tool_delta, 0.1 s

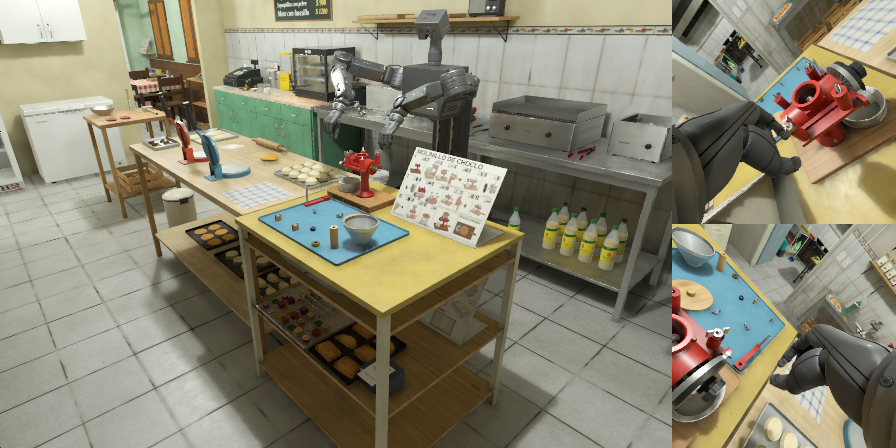R -24 487 1992, 0 100 -1, -68 0 -73, 5, tips 13 27 105, 13 52 105, 6 37 62, -8 34 55, -18 33 50. L 202 524 1918, 0 100 0, 75 0 66, 17, tips 13 -17 104, 14 -57 104, 5 -37 62, -8 -34 55, -18 -33 50. Base. Camera 765, -1 42 91, 100 3 0

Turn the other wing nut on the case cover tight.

R500501500500500500501t500500500i500500500m500500500r500500501l500500500 L506471493500500500491t500491500i500500500m500500500r500500499l500500500 B500500500
